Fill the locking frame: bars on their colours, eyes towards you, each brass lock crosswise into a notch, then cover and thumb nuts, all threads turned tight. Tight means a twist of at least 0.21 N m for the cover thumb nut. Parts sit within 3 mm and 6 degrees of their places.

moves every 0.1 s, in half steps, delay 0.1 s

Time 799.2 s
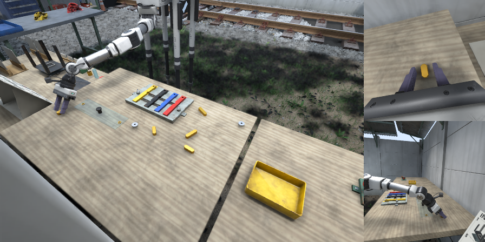C544 R342651420466572439413500549042e426595518

R500500500500500500460
R500500500500500500460
hold
R500500500500500500469
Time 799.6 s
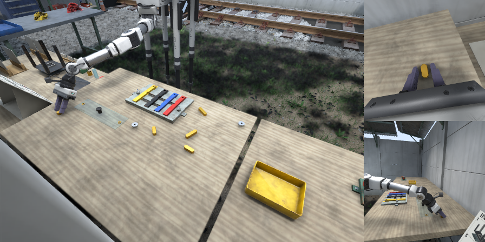C544 R342651420466572439413500549018e426595518

hold
R500500500
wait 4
R500484500
R503466500
R514442502500494500500
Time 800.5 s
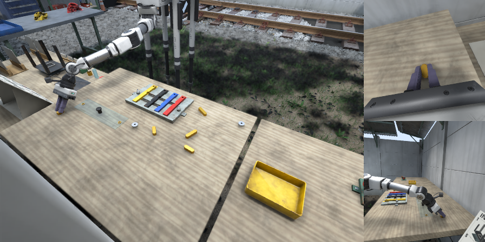C544 R342649420466571439413500549017e427594518

R531428504500486500500
R566434507500478500500
R596454510500472500500
R614476511500470500500
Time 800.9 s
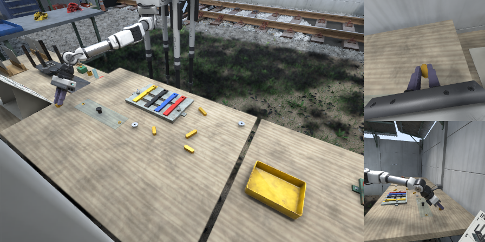C544 R352636421473571435408501538017e438583518

R618490513500468500500
R621500513502466499500
R624502513502464499500
R624502513500464500500e566470517
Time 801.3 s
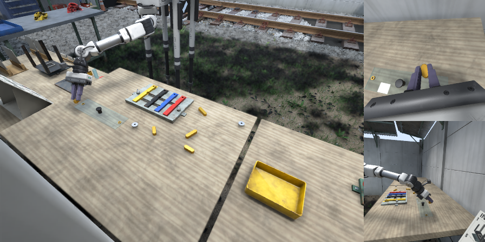C544 R376634423489571431401501516017e454576520

R624500513500464500500
R621500513500462500500
R621502513500462500500
R621502513500462500500
